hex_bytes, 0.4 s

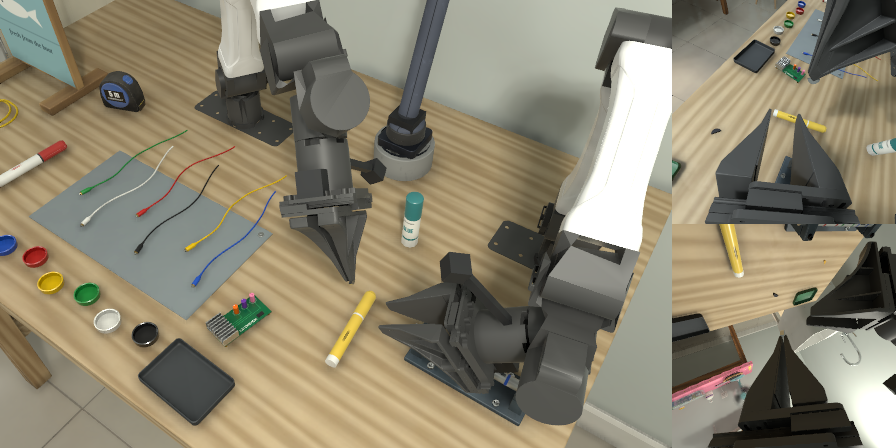R 13 560 432, 11 68 -73, 94 -31 -15, 2. L 62 582 383, -82 51 26, 30 0 95, 30. Camera 718, 0 74 67, 100 0 0

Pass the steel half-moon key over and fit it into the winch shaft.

8CC9D38F75DF95338EFFF5A37094A8AA78066709BA
